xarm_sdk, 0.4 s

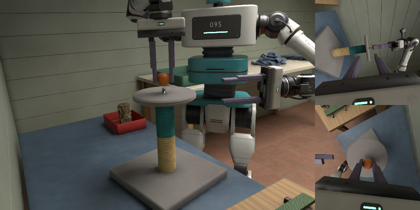R 593 -94 329, 0 0 -100, 31 -95 0, 36. L 510 79 278, 43 -90 0, 0 0 100, 54. Base. Camera 1274 136 461, -90 -33 -28, -33 94 -5
right.set_servo_cartesian([593.0, -94.4, 329.4, 179.9, -0.1, 17.9])
right.set_gripper_position(240)
left.set_servo_cartesian([510.3, 78.6, 277.8, 89.9, 0.1, 25.3])
left.set_gripper_position(356)
base.move(0.0, 0.0, 0.0)

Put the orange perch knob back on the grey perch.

right.set_servo_cartesian([592.1, -94.9, 318.0, 179.9, -0.1, 17.8])
right.set_gripper_position(157)
left.set_servo_cartesian([510.3, 78.3, 277.7, 89.9, 0.1, 25.3])
